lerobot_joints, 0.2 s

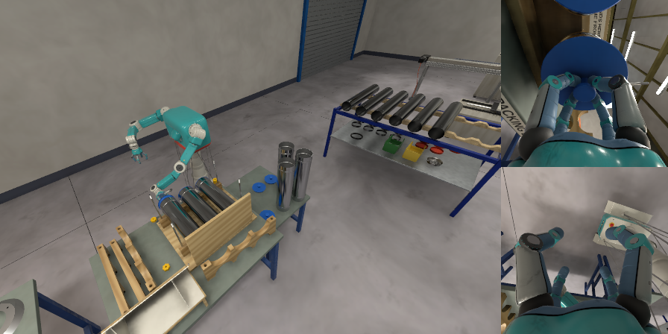R joints 68 39 -61 99 -104 96 99, 452 -137 345, 0 0 -100, -87 49 0, 79, tips 0 -46 123, 47 0 123, 0 46 123, -47 0 123. L joints 43 5 -29 28 -59 -109 -18, 498 408 248, 2 99 11, -72 -6 69, 20, tips 0 16 122, 16 0 122, 0 -17 122, -17 0 122. Torso joints 431. Base. Camera 711 1682 1464, -50 -58 -64, -73 68 -4
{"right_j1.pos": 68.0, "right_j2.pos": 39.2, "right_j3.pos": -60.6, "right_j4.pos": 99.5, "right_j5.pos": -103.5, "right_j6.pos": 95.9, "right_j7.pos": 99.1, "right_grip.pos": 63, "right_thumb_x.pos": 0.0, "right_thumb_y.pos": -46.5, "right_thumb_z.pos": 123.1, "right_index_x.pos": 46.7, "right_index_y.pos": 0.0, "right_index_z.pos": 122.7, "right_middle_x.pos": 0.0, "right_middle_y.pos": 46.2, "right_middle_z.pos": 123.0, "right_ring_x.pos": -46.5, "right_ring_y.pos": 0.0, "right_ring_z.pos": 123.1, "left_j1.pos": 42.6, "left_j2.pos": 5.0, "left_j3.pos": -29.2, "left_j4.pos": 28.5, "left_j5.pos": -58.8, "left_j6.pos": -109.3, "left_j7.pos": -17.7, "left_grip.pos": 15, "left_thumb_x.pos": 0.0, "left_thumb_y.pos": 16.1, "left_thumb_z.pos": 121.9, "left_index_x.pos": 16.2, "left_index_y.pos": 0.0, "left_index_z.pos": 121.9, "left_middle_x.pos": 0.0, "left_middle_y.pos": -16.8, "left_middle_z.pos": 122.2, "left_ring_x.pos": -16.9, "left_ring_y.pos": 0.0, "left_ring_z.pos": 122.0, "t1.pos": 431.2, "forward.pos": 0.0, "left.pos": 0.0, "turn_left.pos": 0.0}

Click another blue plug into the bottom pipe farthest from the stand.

{"right_j1.pos": 68.0, "right_j2.pos": 39.2, "right_j3.pos": -60.6, "right_j4.pos": 99.5, "right_j5.pos": -103.5, "right_j6.pos": 95.9, "right_j7.pos": 99.1, "right_grip.pos": 63, "right_thumb_x.pos": 0.0, "right_thumb_y.pos": -46.7, "right_thumb_z.pos": 123.1, "right_index_x.pos": 47.0, "right_index_y.pos": 0.0, "right_index_z.pos": 122.7, "right_middle_x.pos": 0.0, "right_middle_y.pos": 46.3, "right_middle_z.pos": 123.0, "right_ring_x.pos": -46.8, "right_ring_y.pos": 0.0, "right_ring_z.pos": 123.1, "left_j1.pos": 39.6, "left_j2.pos": 7.3, "left_j3.pos": -28.7, "left_j4.pos": 37.4, "left_j5.pos": -58.1, "left_j6.pos": -110.0, "left_j7.pos": -22.1, "left_grip.pos": 3, "left_thumb_x.pos": 0.0, "left_thumb_y.pos": -0.2, "left_thumb_z.pos": 112.7, "left_index_x.pos": -4.8, "left_index_y.pos": 2.0, "left_index_z.pos": 109.9, "left_middle_x.pos": 1.0, "left_middle_y.pos": 7.2, "left_middle_z.pos": 107.2, "left_ring_x.pos": 6.1, "left_ring_y.pos": 2.0, "left_ring_z.pos": 108.0, "t1.pos": 431.2, "forward.pos": 0.2, "left.pos": 0.0, "turn_left.pos": 0.0}
